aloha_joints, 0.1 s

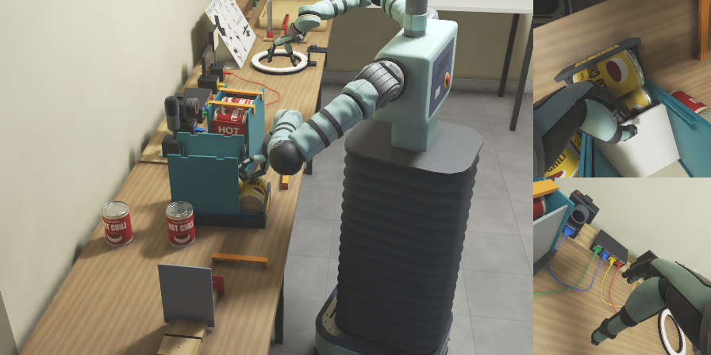R joints 82 67 -78 110 -143 76 -131, 528 -205 271, 0 0 -100, 100 0 0, 81, tips 13 -10 103, 18 89 104, 3 90 105. L joints 36 59 -61 125 66 -132 -20, 396 336 144, 67 71 -19, 17 10 98, 15, tips 13 -26 104, 18 -53 105, 3 -53 106. Torso joints 330. Base. Camera -451 1794 1177, 39 -75 -53, -89 -46 -1
[0.620, 1.030, -1.068, 2.189, 1.158, -2.303, -0.347, 0.18, 0.013, -0.026, 0.104, 0.018, -0.053, 0.105, 0.003, -0.053, 0.106, 1.425, 1.173, -1.363, 1.917, -2.497, 1.328, -2.289, 1.00, 0.013, -0.010, 0.103, 0.018, 0.089, 0.104, 0.003, 0.090, 0.105, 0.330, 0.000, 0.000, 0.000]

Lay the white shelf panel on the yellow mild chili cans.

[0.617, 1.041, -1.051, 2.264, 1.255, -2.420, -0.254, 0.18, 0.013, -0.025, 0.104, 0.018, -0.055, 0.105, 0.003, -0.054, 0.105, 1.425, 1.172, -1.364, 1.915, -2.496, 1.327, -2.290, 1.00, 0.013, -0.010, 0.103, 0.018, 0.089, 0.104, 0.003, 0.090, 0.105, 0.330, 0.000, 0.000, 0.000]
